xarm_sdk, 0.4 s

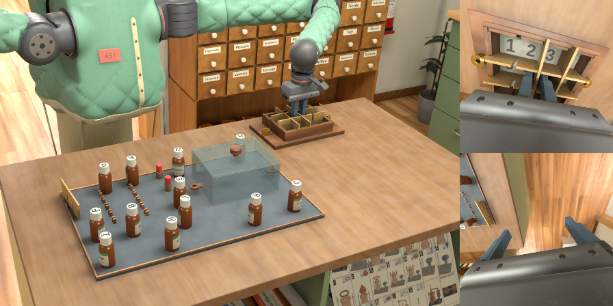R 598 -619 284, 0 0 -100, 0 -100 0, 110. L 555 392 46, 0 0 -100, -10 -99 0, 16. Base. Camera 1794 -727 861, -71 50 -50, 56 83 4
right.set_servo_cartesian([597.8, -619.0, 283.9, -179.9, 0.1, 0.0])
right.set_gripper_position(850)
left.set_servo_cartesian([555.4, 392.5, 46.2, -179.8, 0.1, -5.9])
left.set_gripper_position(125)
base.move(0.0, 0.0, 0.0)

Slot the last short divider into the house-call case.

right.set_servo_cartesian([597.8, -619.0, 283.9, -180.0, 0.2, 0.0])
left.set_servo_cartesian([555.4, 385.0, 87.5, -179.9, 0.1, -5.9])
